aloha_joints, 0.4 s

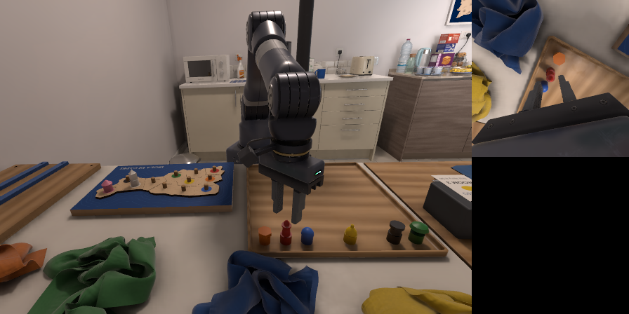R joints -30 52 52 0 76 51, 571 293 884, 0 0 -100, -36 -93 0, 35. Torso joints 421. Base. Camera 944 394 1170, -80 -45 -40, -47 88 -4
[-0.520, 0.916, 0.908, 0.000, 1.320, 0.888, 0.32, 0.421, 0.000, 0.000, 0.000]

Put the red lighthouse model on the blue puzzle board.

[-0.520, 0.944, 0.946, 0.000, 1.254, 0.888, 0.32, 0.421, 0.000, 0.000, 0.000]
